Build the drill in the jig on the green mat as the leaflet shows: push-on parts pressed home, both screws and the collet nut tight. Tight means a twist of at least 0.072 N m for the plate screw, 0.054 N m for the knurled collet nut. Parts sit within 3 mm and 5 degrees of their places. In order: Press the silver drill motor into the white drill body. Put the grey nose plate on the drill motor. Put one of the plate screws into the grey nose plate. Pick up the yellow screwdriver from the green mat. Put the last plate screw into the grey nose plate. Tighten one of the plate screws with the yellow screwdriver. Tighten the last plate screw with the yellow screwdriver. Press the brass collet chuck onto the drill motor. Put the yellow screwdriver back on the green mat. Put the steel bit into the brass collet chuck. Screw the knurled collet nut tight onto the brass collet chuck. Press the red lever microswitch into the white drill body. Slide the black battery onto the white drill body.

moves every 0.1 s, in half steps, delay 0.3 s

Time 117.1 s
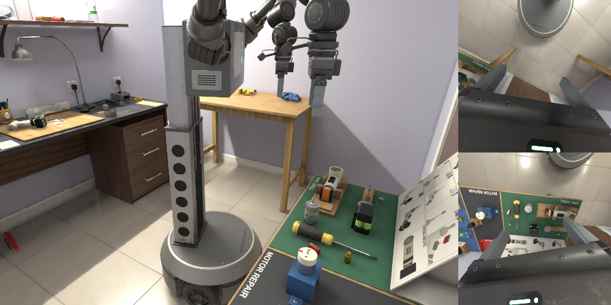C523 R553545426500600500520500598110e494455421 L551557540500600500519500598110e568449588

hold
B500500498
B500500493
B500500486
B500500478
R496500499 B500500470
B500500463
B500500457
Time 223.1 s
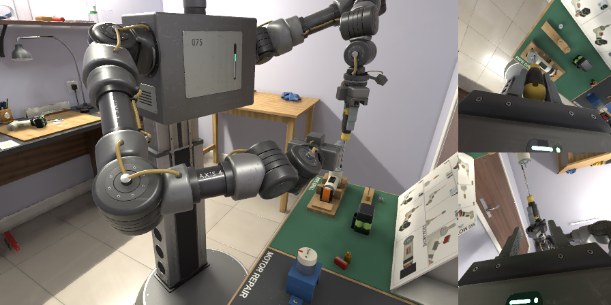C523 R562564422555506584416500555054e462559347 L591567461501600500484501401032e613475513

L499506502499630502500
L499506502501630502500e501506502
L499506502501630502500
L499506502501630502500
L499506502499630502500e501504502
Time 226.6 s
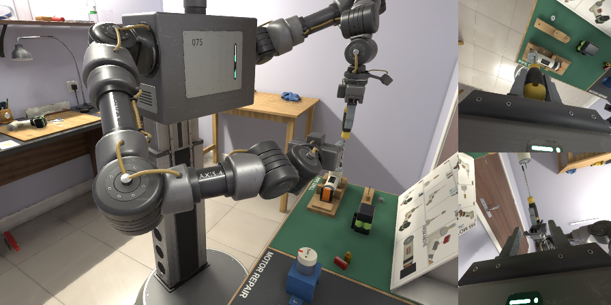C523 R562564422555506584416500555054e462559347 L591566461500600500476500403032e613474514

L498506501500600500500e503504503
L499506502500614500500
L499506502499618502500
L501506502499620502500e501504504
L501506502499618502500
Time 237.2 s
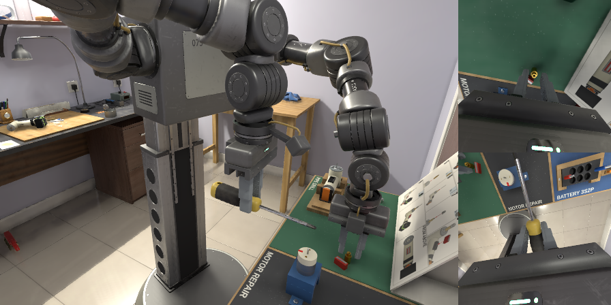C523 R510573361500600500449500414026e459481336 L569616377500600500586500450024e572517432

hold
hold
hold
hold
hold
hold
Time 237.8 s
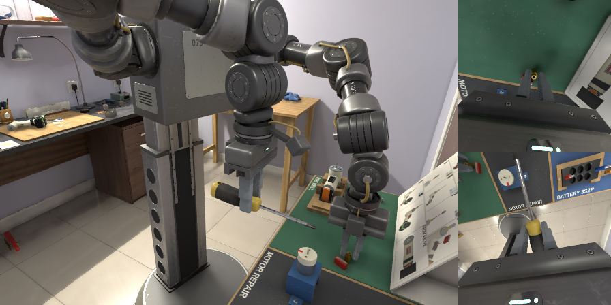C523 R510573361500600500449500414026e459481336 L569617377500600500586500449015e572517432

hold
L503482518
L509464540
R499498502 L517452568
L521448588
L524448599
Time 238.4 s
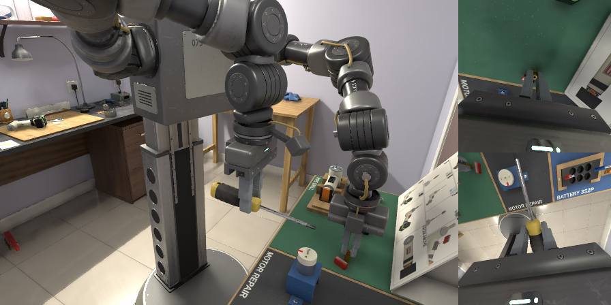C523 R509573361500600500449500414026e459481336 L569616378500600500586500450008e573516433

L525450604502500501500
L524458606
L524466608
L527472611
L526476613e553472587
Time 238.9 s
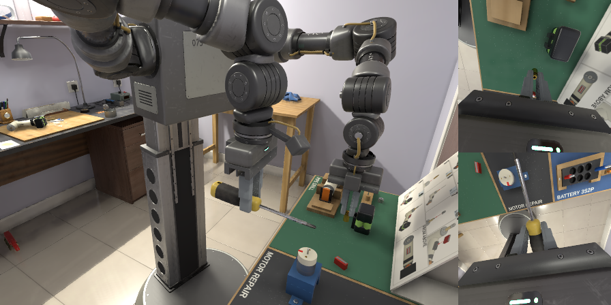C523 R509573362500600500449500414026e459481336 L575602402500600499586499450008e594504449

L528476613
L526476613
L526476613
L525476610
L527478611e526480606
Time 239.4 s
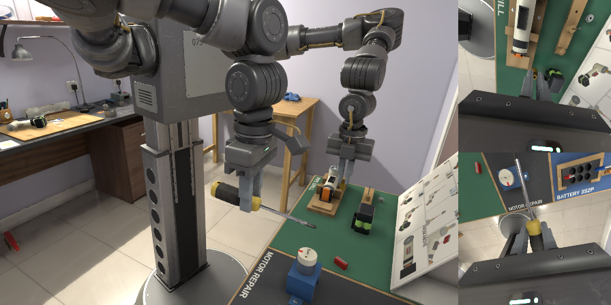C523 R509573362500600500449500414026e459481336 L581595429500600500586500450008e609497471

L524480606
L520488592
L515496567
L509502538
hold
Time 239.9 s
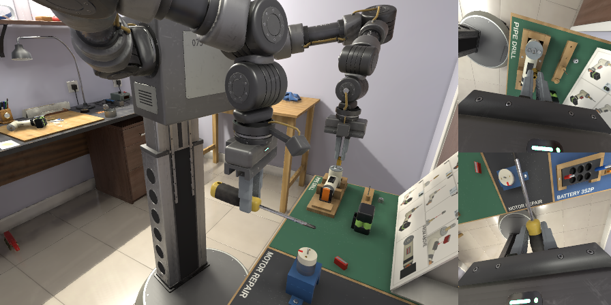C523 R509573362500600500449500414026e459481336 L587590456500600500586500450008e617493498

hold
hold
hold
hold
hold
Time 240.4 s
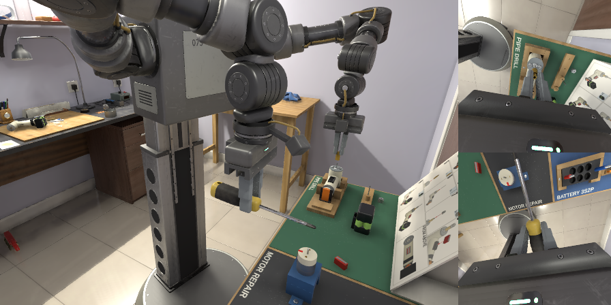C523 R509573361500600500449500414026e459481336 L589590463500600500586500450008e618493508

hold
hold
hold
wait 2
L502510501
L504520501
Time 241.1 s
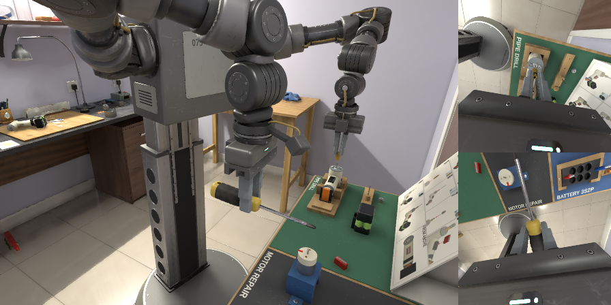C523 R509573362500600500449500414026e459481336 L589590463500600500586500450008e618493508

L504524501
L502520501
L500516500
L500516500
L500510500
hold
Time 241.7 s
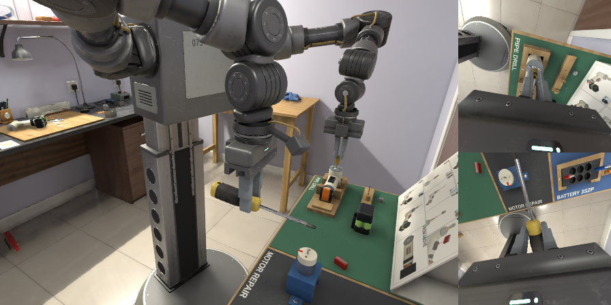C523 R509573362500600500449500414026e459481336 L589594463500600500586500450008e618496508

hold
L500512500
L500520500
L500526500
L502532501
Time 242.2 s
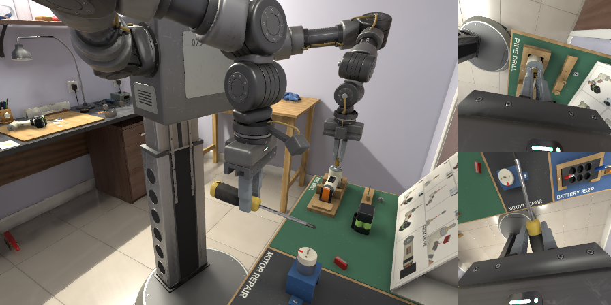C523 R509573362500600500449500414026e459481336 L589596463500600500586500450008e619498507

hold
hold
hold
hold
hold
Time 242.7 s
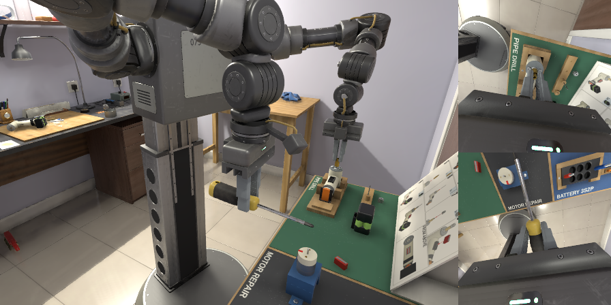C523 R509573362500600500449500414026e459481336 L589596463501600500586499449008e619498507

L501518502
L502504501499500502512e499496502
L500500500e499490498
L500500500e500496500
hold
hold
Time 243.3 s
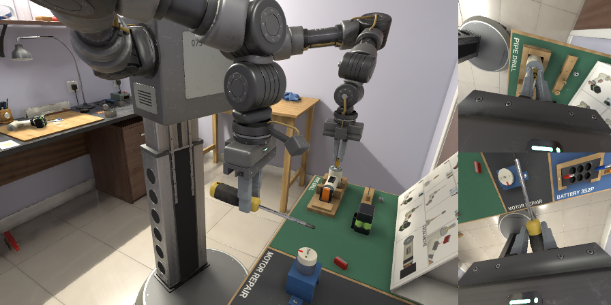C523 R509573362500600500449500414026e459481336 L590596463500600500586500449008e619498507

hold
hold
R524512516 L507478490
R551524532 L518462476
R575536550 L538476449
